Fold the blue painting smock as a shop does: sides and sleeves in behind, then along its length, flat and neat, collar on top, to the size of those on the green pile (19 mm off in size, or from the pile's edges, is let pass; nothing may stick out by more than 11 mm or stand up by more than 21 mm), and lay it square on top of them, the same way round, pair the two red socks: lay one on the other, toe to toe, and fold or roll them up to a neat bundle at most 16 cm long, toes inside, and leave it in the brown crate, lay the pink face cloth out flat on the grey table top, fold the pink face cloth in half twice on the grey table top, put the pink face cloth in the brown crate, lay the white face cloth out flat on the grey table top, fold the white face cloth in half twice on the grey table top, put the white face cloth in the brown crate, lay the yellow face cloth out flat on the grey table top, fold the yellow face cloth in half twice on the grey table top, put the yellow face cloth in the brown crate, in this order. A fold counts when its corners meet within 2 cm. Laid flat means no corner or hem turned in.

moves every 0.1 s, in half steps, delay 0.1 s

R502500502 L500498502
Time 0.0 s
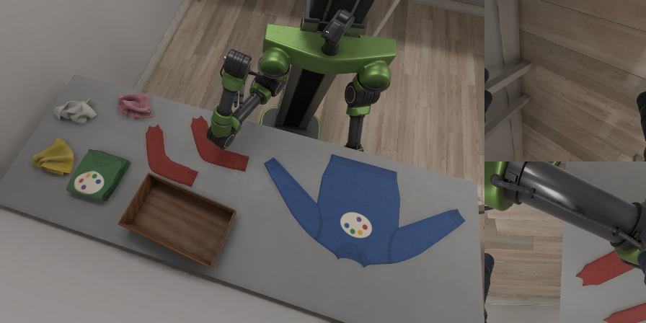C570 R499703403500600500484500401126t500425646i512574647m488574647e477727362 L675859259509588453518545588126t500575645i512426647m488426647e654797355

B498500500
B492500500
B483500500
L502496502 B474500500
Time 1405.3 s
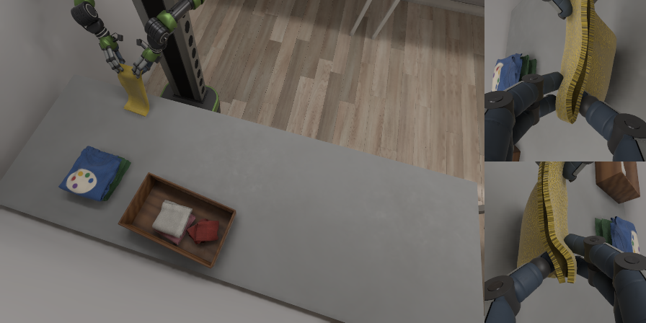C570 R354717444532555423482423438001t500491647i512507648m488510648e317656559 L377717437431554453518577561002t500508647i512490648m488488648e466655518

R500460500496500501500 L500460500496500501500
R500462502496500501500 L500462502
R502462502494500501500 L500462502495500503500
R502462500494500501500 L500462502496500501500
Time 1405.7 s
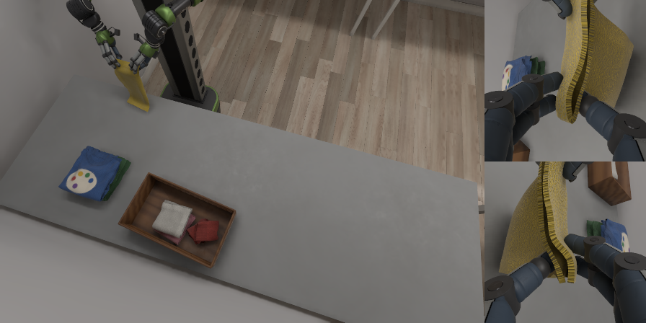C570 R354710444532553422482422440001t500491647i512507648m488510648e317655561 L377710437431553452518578560002t500508647i512490648m488488648e467654518

R500462500494500501500 L500462500494500501500
R500462500494500501500 L500462500494500501500
R502464502496500501500 L502464502493500503500
R504476511496500501500 L504476511
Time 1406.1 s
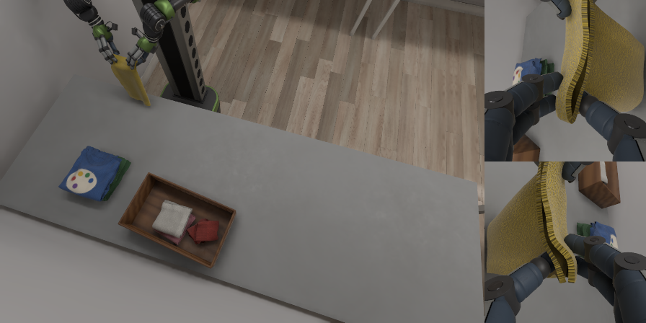C570 R354703445532550420483420443001t500491647i512507648m488510648e315653563 L377703438430551450517580557002t500508647i512490648m488488648e470653519

R505490519 L505490517
R506500525498500502500 L508500524
R508504526 L508502526498500500500
R508504526 L507504528
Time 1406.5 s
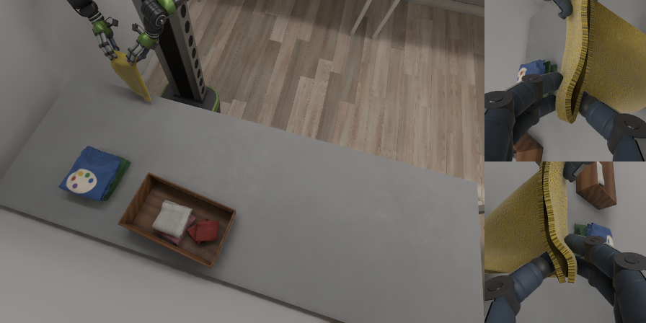C570 R355701448531550419484419444001t500491647i512507648m488510648e311651565 L378701441430550449517581556002t500508647i512490648m488488648e474650519

R508504526498500500500 L507504528
R508504526 L508504526498500502500
R508504526 L508504526
R508504524 L508504524
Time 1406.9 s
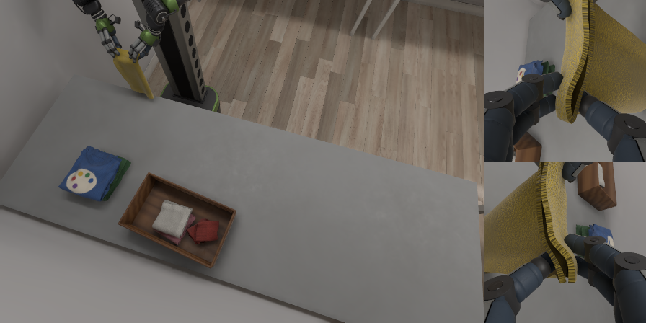C570 R356702453531549419484418445001t500491647i512507648m488510648e302648566 L379702446430549448516582555002t500508647i512490648m488488648e482647516

R506506521 L508506522
R506506521 L507508519
R506508521 L505508519
R507508519 L506508521
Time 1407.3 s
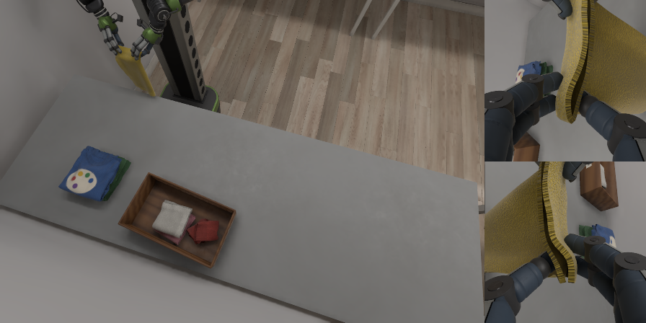C570 R357703457531549418484418445001t500491647i512507648m488510648e293645564 L380703450430548448516582555002t500508647i512490648m488488648e490644510

R507510519 L506508521
R506510521 L506508521
R506510521 L507510519
R506508521 L506510521
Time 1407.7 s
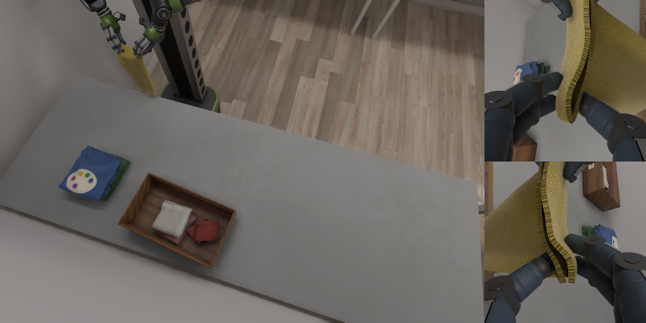C570 R359705461531549418484418445001t500491647i512507648m488510648e282643559 L381704454430548448516582555002t500508647i512490648m488488648e497642500

R505506519 L507508519
R504504513 L504504513
L501502506
hold
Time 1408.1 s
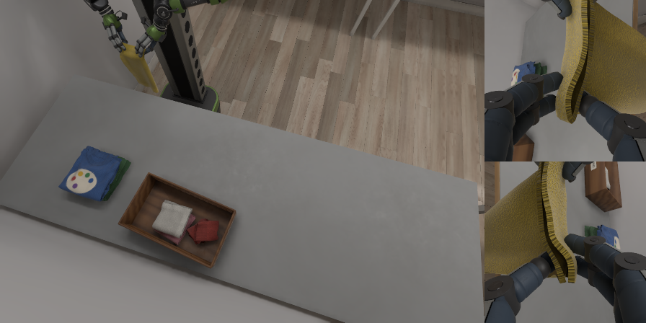C570 R359706464531549419484418445001t500491647i512507648m488510648e273642550 L382706457430549448516582555002t500508647i512490648m488488648e501641486

hold
hold
hold
hold
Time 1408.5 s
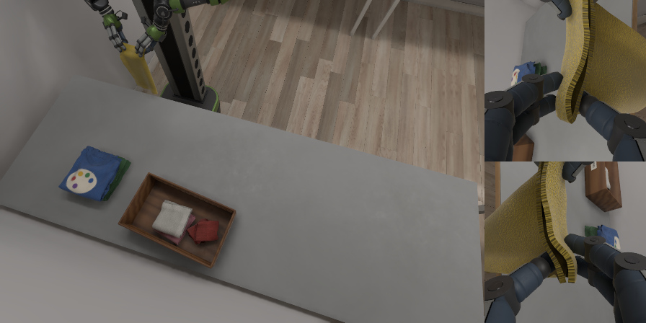C570 R360706464531549418484418445001t500491647i512507648m488510648e272642549 L382706457430548448516582555002t500508647i512490648m488488648e501641485

hold
hold
hold
hold
